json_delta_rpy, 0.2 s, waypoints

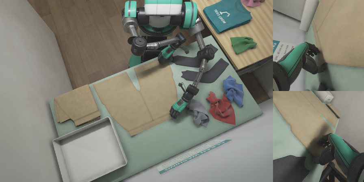R 324 72 17, 4 -5 -100, 61 -79 7, 55, tips 15 12 124, 21 82 126, 4 82 125, -12 83 122, -27 84 109. L 739 148 18, 42 13 -90, -49 87 -10, 55, tips 14 -12 124, 21 -82 126, 4 -82 125, -12 -82 122, -27 -85 109. Base. Camera 940 -112 1206, -29 -3 -96, -4 100 -2

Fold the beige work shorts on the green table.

{"right": {"position": {"x": 1.0, "y": 0.1, "z": -1.6}, "rotation": {"roll": 0.1, "pitch": -0.2, "yaw": 0.1}, "grip": 0.48, "thumb": {"thumb_x": 0.5, "thumb_y": 8.5, "thumb_z": -0.6}, "index": {"index_x": 0.0, "index_y": -4.2, "index_z": -0.5}, "middle": {"middle_x": 0.0, "middle_y": -1.6, "middle_z": 0.0}, "ring": {"ring_x": 0.0, "ring_y": -4.8, "ring_z": 0.0}, "little": {"little_x": 0.0, "little_y": -4.8, "little_z": 0.0}}, "left": {"position": {"x": 0.5, "y": 0.3, "z": -1.8}, "rotation": {"roll": -0.1, "pitch": 0.1, "yaw": 0.0}, "grip": 0.48, "thumb": {"thumb_x": 1.0, "thumb_y": -9.0, "thumb_z": -1.0}, "index": {"index_x": 0.0, "index_y": 4.2, "index_z": -0.5}, "middle": {"middle_x": 0.0, "middle_y": 1.6, "middle_z": 0.0}, "ring": {"ring_x": 0.0, "ring_y": 5.3, "ring_z": 0.0}, "little": {"little_x": 0.0, "little_y": 6.0, "little_z": 0.0}}, "base": {"forward": 0.4, "left": 0.2, "turn_left": 0.0}}
